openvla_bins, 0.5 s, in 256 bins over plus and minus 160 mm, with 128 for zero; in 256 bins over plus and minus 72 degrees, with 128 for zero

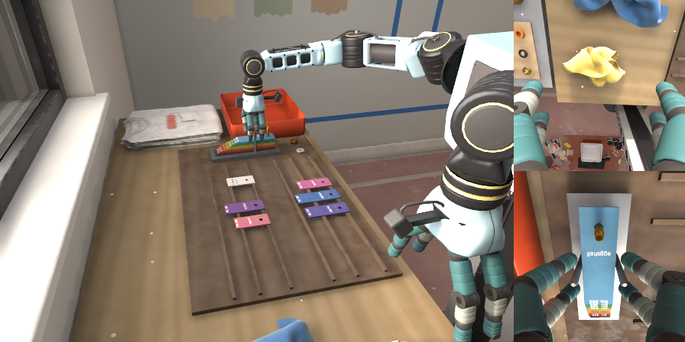R -11 -125 1217, 1 85 53, 23 52 -82, 44, tips 19 -30 131, 19 30 131, -19 30 131, -19 -30 131. L 219 136 457, 1 84 54, -25 -52 82, 112, tips 19 66 131, 19 -66 131, -19 -66 131, -19 66 131. Base. Camera 1434, -1 -84 -54

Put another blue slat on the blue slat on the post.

164 137 65 128 128 128 101 128 128 128 128 128 128 128 128 128 128 128 128 128 128 128 128 128 128 255 128 128 128 128 128 128 128 128 128 128 128 128 128 128 128
